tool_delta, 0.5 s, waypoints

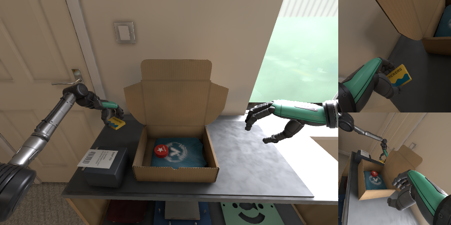R 247 272 306, -34 91 24, -73 -42 55, 40, tips 15 19 124, 21 74 126, 4 74 125, -13 75 122, -28 77 109. L -267 417 552, -1 100 1, -59 0 -81, 49, tips 15 -18 124, 21 -82 125, 5 -82 125, -12 -83 122, -28 -78 109. Base. Camera 1301, 0 55 83, 100 1 0

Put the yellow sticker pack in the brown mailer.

R500500500500500500501t500500500i500500500m500500500r500500500l500500500 L576544429500500492485t501468490i500519497m500513498r500503500l500500500 B500500500
